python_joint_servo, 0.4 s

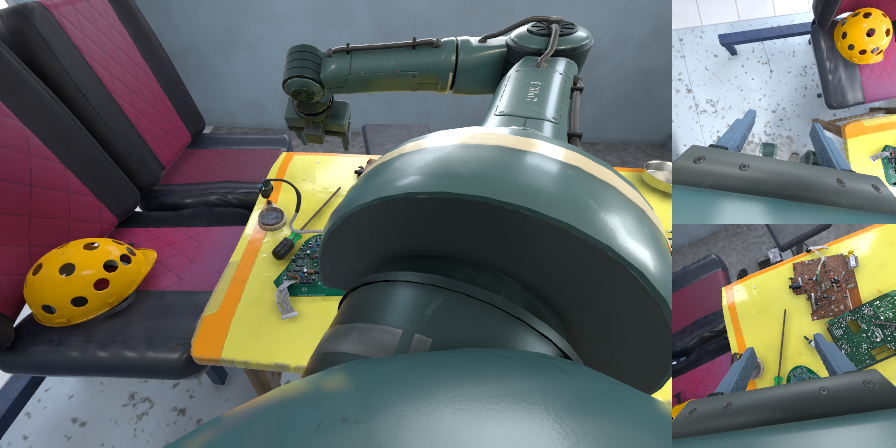R joints 41 99 -45 114 60 -85 96, 361 -579 846, 16 -54 -82, -96 -27 -1, 80. L joints 113 45 -94 124 89 -87 79, 418 143 917, 35 0 -93, 0 -100 0, 76. Torso joints 236. Base. Head -62 44. Camera 68 -73 1168, 34 -63 -70, -88 -47 0
right.servo_j([0.719, 1.736, -0.790, 1.996, 1.050, -1.489, 1.669])
right.gripper.move(0.080)
left.servo_j([1.965, 0.778, -1.643, 2.159, 1.561, -1.522, 1.380])
left.gripper.move(0.076)
torso.move(0.236)
base.move(0.000, 0.000, 0.000)
head.move(-1.083, 0.769)

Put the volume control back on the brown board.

finish()
